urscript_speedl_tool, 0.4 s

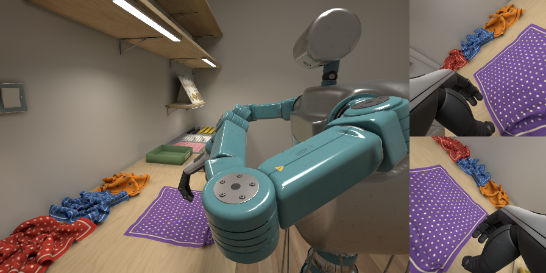R 60 296 796, 12 99 -3, -99 12 11, 37, tips 15 22 124, 21 73 125, 4 74 125. L -8 295 537, 12 99 -2, 98 -12 -12, 43, tips 15 -18 124, 21 -76 125, 4 -76 125. Base. Camera 1220, 0 22 98, 100 -1 0

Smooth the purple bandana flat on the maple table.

speedl(in_tool([0.001, -0.028, 0.111, -0.17, -0.02, -0.01]), a=5) # right
rq_move(155) # right
set_thumb([0.000, 0.000, 0.000]) # right
set_index([0.000, 0.000, 0.000]) # right
set_middle([0.000, 0.000, 0.000]) # right
speedl(in_tool([-0.002, 0.021, 0.111, 0.16, 0.03, -0.18]), a=5) # left
rq_move(143) # left
set_thumb([0.000, 0.000, 0.000]) # left
set_index([0.000, 0.000, 0.000]) # left
set_middle([0.000, 0.000, 0.000]) # left
set_base([0.000, 0.000, 0.000])
